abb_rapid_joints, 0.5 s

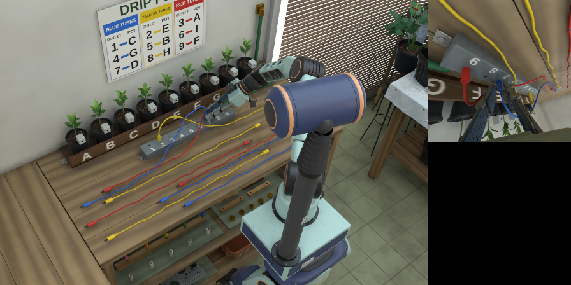R joints 43 62 24 78 33 48 -115, 649 -103 68, 35 62 -70, -87 50 0, 24. Torso joints 368. Base. Camera -536 780 1486, 54 -41 -73, -58 -82 4
MoveAbsJ [42.9,61.8,24.3,78.2,33.0,48.2,-114.7], vmax, fine, tool0;
g_MoveTo 23.6;
Set_torso [367.6];
Set_base [0.0,0.0,0.0];

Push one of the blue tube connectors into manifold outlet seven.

MoveAbsJ [43.3,59.9,23.7,79.1,32.4,48.7,-114.1], vmax, fine, tool0;
g_MoveTo 25.5;
Set_base [-0.1,0.2,0.0];
